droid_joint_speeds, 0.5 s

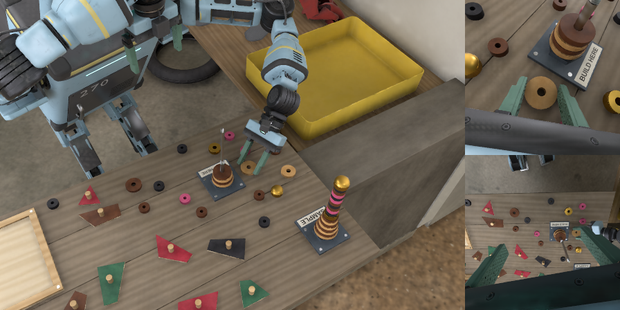R joints 160 8 -79 86 -51 106 -93, 365 17 374, 0 0 -100, 0 100 0, 110. L joints 117 52 -101 99 121 -43 127, 545 157 17, 11 -69 -72, -99 -16 0, 46. Torso joints 358. Base. Camera 1081 -413 1033, -46 43 -78, 67 74 1

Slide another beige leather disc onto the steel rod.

[0.00, 0.00, 0.00, 0.00, 0.00, 0.00, 0.00, 0.00, 0.28, 0.04, 0.01, 0.12, 0.05, -0.14, 0.20, 0.67, -0.001, 0.000, 0.000, 0.000]
